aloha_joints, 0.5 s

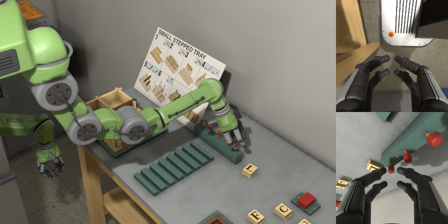R joints 5 21 32 49 136 95 97, 692 -318 890, 36 -30 -88, 64 76 0, 22, tips 19 -19 147, 18 19 146, -18 19 146, -18 -19 147. L joints -4 -42 -4 111 158 76 162, 134 194 631, 0 0 -100, -100 0 0, 9, tips 18 13 147, 18 -12 146, -18 -12 147, -18 13 146. Torso joints 727. Base. Camera -231 -1192 1980, 45 65 -61, 82 -57 0
[-0.062, -0.727, -0.075, 1.933, 2.766, 1.334, 2.832, 0.07, 0.018, 0.013, 0.147, 0.018, -0.012, 0.146, -0.018, -0.012, 0.147, -0.018, 0.013, 0.146, 0.085, 0.369, 0.559, 0.852, 2.367, 1.650, 1.688, 0.17, 0.019, -0.019, 0.147, 0.018, 0.019, 0.146, -0.018, 0.019, 0.146, -0.018, -0.019, 0.147, 0.727, 0.000, 0.000, 0.000]

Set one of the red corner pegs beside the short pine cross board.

[-0.062, -0.727, -0.075, 1.933, 2.766, 1.335, 2.831, 0.08, 0.018, 0.013, 0.147, 0.018, -0.013, 0.146, -0.018, -0.013, 0.147, -0.018, 0.012, 0.147, 0.090, 0.378, 0.552, 0.845, 2.372, 1.645, 1.686, 0.17, 0.019, -0.019, 0.147, 0.018, 0.019, 0.146, -0.018, 0.019, 0.146, -0.018, -0.019, 0.147, 0.727, 0.000, 0.000, 0.000]
